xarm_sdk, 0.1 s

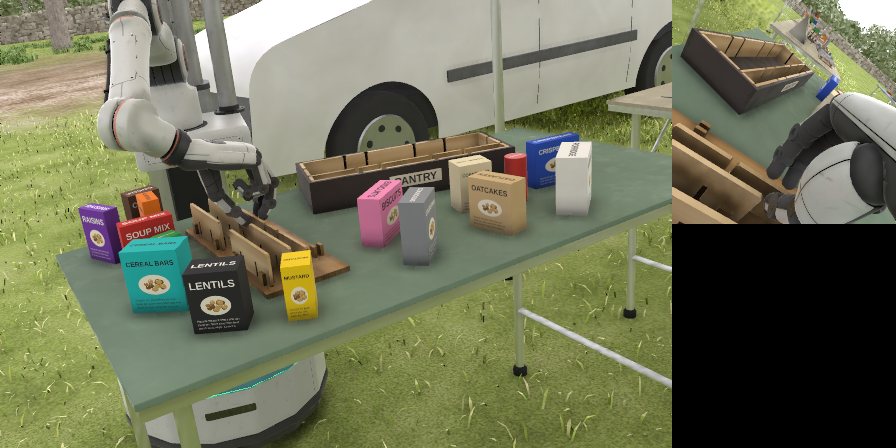R 689 124 76, -8 24 -97, -29 93 25, 14, tips 21 49 177, 34 84 178, 9 84 178, -14 58 94, -30 56 84. Base. Camera 1948 50 491, -92 17 -34, 23 97 -12
arm.set_servo_cartesian([689.0, 123.9, 75.9, 165.5, -0.1, -162.8])
arm.set_gripper_position(85)
arm.move_thumb(20.9, 49.0, 176.9)
arm.move_index(33.5, 84.0, 177.5)
arm.move_middle(8.6, 84.0, 177.6)
arm.move_ring(-14.1, 57.6, 93.7)
arm.move_little(-30.2, 55.6, 84.5)
base.move(0.0, 0.0, 0.0)

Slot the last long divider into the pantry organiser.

arm.set_servo_cartesian([688.1, 125.4, 64.9, 165.5, 0.2, -162.8])
arm.set_gripper_position(87)
arm.move_thumb(21.1, 49.0, 176.9)
arm.move_index(33.4, 83.4, 177.5)
arm.move_ring(-14.2, 57.6, 93.3)
arm.move_little(-29.8, 55.7, 83.8)
